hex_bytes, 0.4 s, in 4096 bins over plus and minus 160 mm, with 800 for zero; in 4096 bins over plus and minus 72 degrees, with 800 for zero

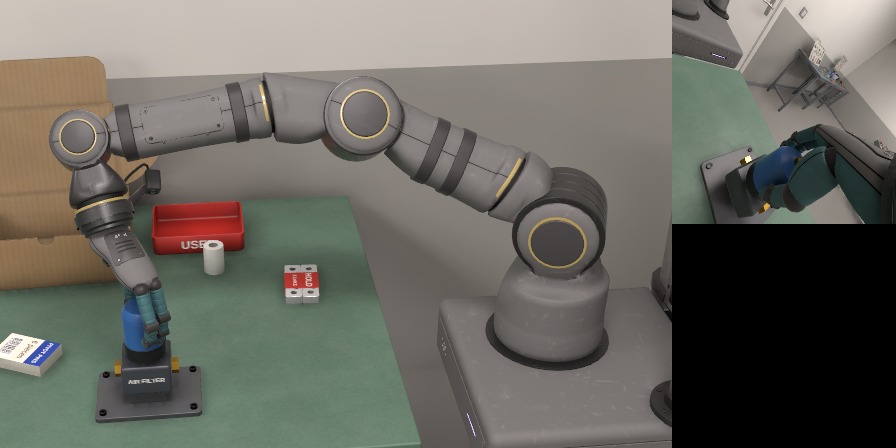R -210 710 1047, 0 100 0, 52 0 -85, 37, tips 14 14 104, 22 64 105, 6 64 105. Base. Camera 808, 0 48 88, 100 -1 0

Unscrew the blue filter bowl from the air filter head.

8068027FA8027FF87AAEC7DC6068C082691984B80B916864800800800
